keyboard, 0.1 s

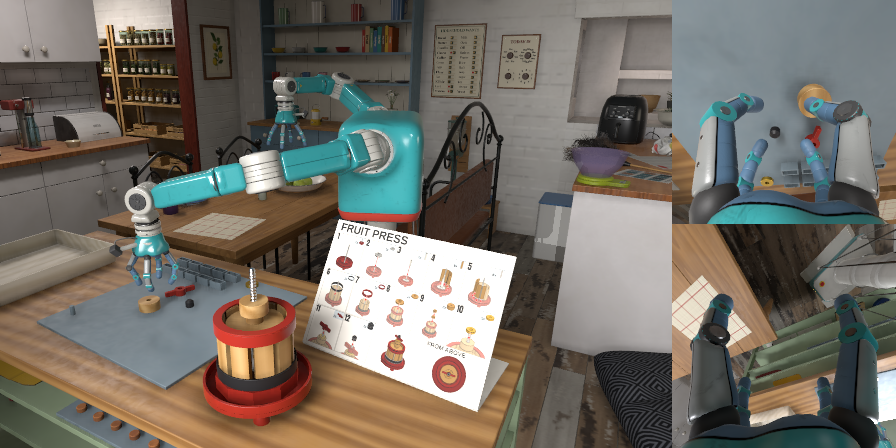R -191 313 1953, 0 100 0, -15 0 -99, 126, tips 0 -73 123, 72 0 123, 0 72 123, -72 0 123. L -453 527 1149, 0 100 0, -100 0 -9, 61, tips 0 37 123, 38 0 123, 0 -37 123, -38 0 123. Base. Camera 632, 0 31 95, 100 0 0

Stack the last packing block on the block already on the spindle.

L> a10 f12 w9
